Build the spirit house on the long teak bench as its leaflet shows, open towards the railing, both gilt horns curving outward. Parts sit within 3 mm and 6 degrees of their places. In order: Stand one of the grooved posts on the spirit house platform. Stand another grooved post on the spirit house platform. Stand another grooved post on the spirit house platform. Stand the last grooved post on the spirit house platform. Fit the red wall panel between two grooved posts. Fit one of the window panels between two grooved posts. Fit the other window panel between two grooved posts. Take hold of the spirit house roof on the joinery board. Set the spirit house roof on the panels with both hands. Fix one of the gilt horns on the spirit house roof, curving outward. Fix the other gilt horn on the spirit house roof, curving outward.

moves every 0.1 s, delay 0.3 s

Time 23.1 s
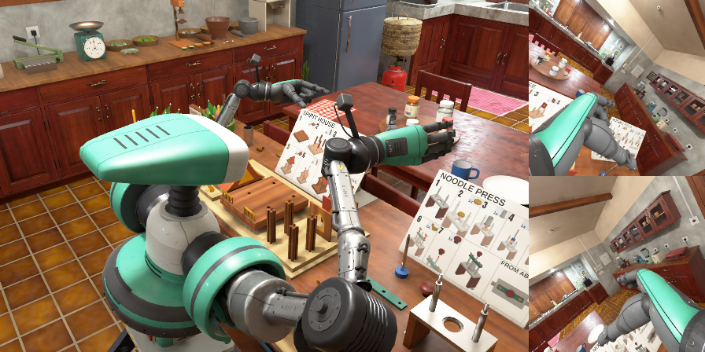C530 R581602462551521583585471455096t515488623i521606624m504606625r487607622l472604602e529620352 L538625565575522437434510425072t515512623i515394624m506457574r490460567l479461560e439686558

L500514474534507503500e483484507
L499521473538509504500e480482508
L497528473542511505500e476480507
L494535476544513506500e473479506
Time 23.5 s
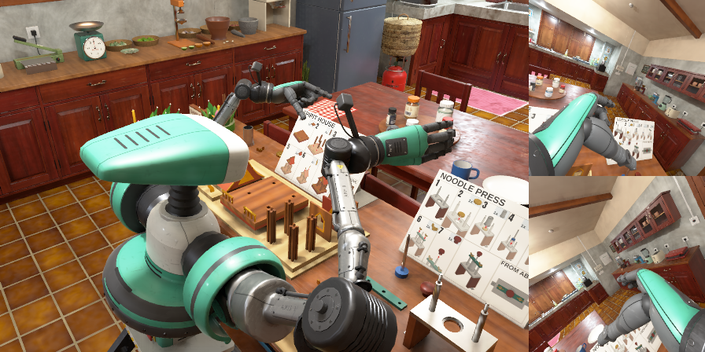C530 R581602462551521583585471455096t515488623i521606624m504606625r487607622l472604602e529620352 L538629556569547445428535439072t515512623i515394624m506457574r490460566l479461560e433681560

L491540480545515506500e471478504
L488547485544517507500e469479503
L484550489543518507500e468479500
L480552494540519507500e466481498
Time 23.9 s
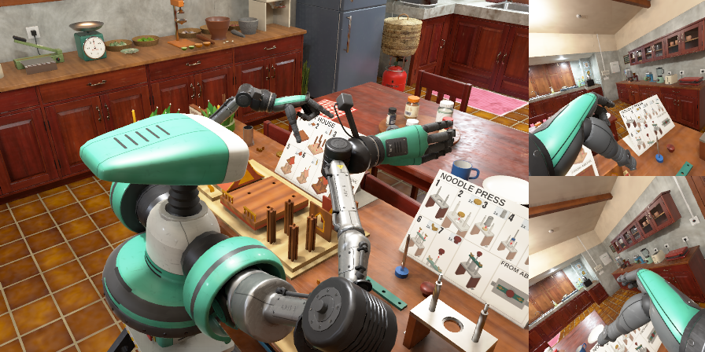C530 R581602462551521583585471455096t515488623i521606624m504606625r487607622l472604602e529620352 L535644547557578473418554481072t515512623i515394624m506457574r490460566l479461560e422673563

L476550497537519507500e465481495
L473550500533519507500e466483493
L471545501529519506500e467485491
L471543501525518506500e470488490
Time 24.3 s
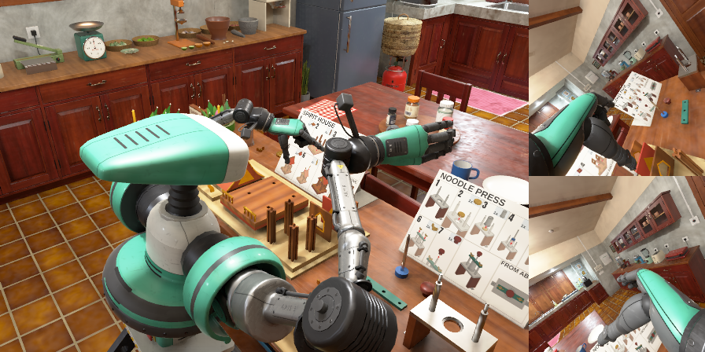C530 R581602462551521583585471455096t515488623i521606624m504606625r487607622l472604602e529620352 L527666546546588509415541532072t515512623i515394624m506457574r490460566l479461560e408665562

L472538500521517505500e473490489
L474532500518515504500
L477528499514513503500
L481521499511511502500
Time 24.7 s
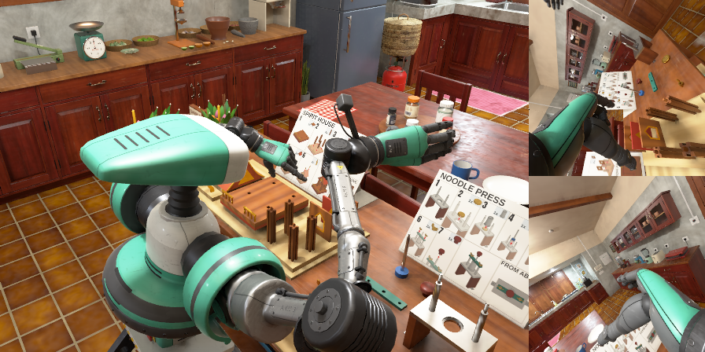C530 R581602462551521583585471455096t515488623i521606624m504606625r487607622l472604602e529620352 L515683547544584531425516564072t515512623i515394624m506457574r490460566l479461560e395659558

L485516498508509501500
L489511498506506501500
L494506499503503501500
hold
